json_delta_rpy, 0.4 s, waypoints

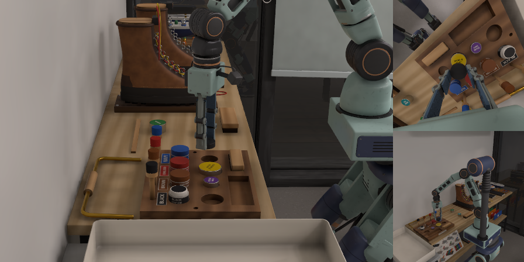R 460 150 119, 0 -1 -100, 39 92 -1, 46. Base. Camera 512 1558 687, -2 -93 -37, -100 2 1

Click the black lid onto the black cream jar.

{"arm": {"position": {"x": 52.9, "y": 128.1, "z": -10.2}, "rotation": {"roll": 0.4, "pitch": -0.3, "yaw": 0.1}, "grip": 0.25}, "base": {"forward": 0.0, "left": -0.1, "turn_left": 0.0}}
